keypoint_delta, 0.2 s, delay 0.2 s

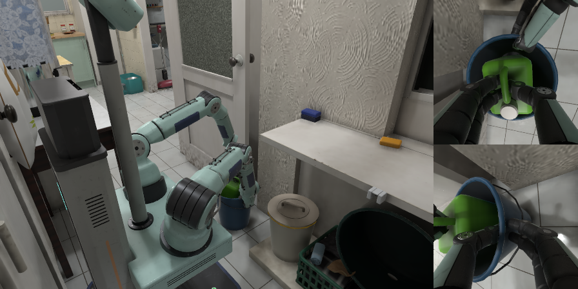R 122 1092 1383, -2 76 65, 40 61 -69, 4, tips 0 -12 176, 15 13 177, -15 16 178. L 75 1007 1473, 11 99 7, -70 13 -71, 0, tips 0 9 175, 15 -6 178, -15 -6 177. Camera 1354, -2 46 89, 100 4 0

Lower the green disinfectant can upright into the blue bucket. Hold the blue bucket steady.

R500499500500501498496496504t500507497i500493497m500493498 L500498499502500499502500499t500475485i500522488m500519489
